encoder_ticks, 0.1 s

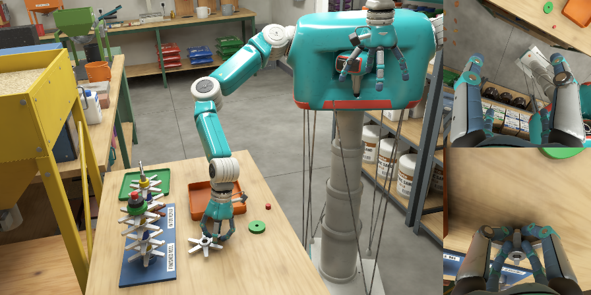R joints 50 52 -70 68 64 -61 30, 528 -427 867, 16 -15 -98, 99 4 15, 24, tips 0 -18 122, 18 0 122, 0 20 123, -20 0 123. L joints 111 24 -68 75 -70 101 -13, 419 -18 1305, 0 0 -100, 0 -100 0, 126, tips 0 73 123, 73 0 123, 0 -73 123, -73 0 123. Torso joints 593. Base. Camera 1358 -209 1597, -87 -19 -46, -17 98 -8
2613,2644,1247,2822,2779,1352,2391,24,0,-18,122,18,0,122,0,20,123,-20,0,123,3308,2324,1270,2901,1250,3195,1902,126,0,73,123,73,0,123,0,-73,123,-73,0,123,593,0,0,2048

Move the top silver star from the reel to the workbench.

2613,2644,1247,2821,2779,1352,2390,26,0,-18,122,19,0,121,0,21,123,-22,0,123,3308,2324,1270,2901,1250,3196,1902,126,0,73,123,73,0,123,0,-73,123,-73,0,123,593,0,0,2048
